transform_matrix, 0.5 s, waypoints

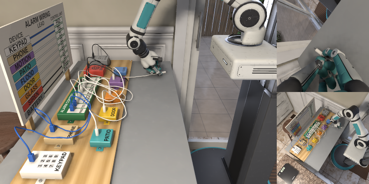R 394 -218 856, -56 -26 -79, 83 -26 -50, 21, tips 0 32 87, 11 -4 146, -6 -10 126, -7 9 146, 18 4 103. Base. Camera 459 944 1377, 4 -87 -49, -100 -4 -1
matrix: 0.072 0.826 -0.559 0.394 0.931 -0.257 -0.260 -0.218 -0.358 -0.502 -0.787 0.856; gripper: 0.021; thumb: 0.000 0.032 0.087; index: 0.011 -0.004 0.146; middle: -0.006 -0.010 0.126; ring: -0.007 0.009 0.146; little: 0.018 0.004 0.103
base: 0.000 0.000 0.000

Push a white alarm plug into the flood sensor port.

matrix: 0.072 0.826 -0.559 0.394 0.931 -0.256 -0.259 -0.218 -0.357 -0.502 -0.788 0.854; gripper: 0.018; thumb: 0.000 0.028 0.100; index: 0.002 0.002 0.139; middle: -0.012 -0.018 0.111; ring: 0.001 0.002 0.139; little: 0.020 0.006 0.093
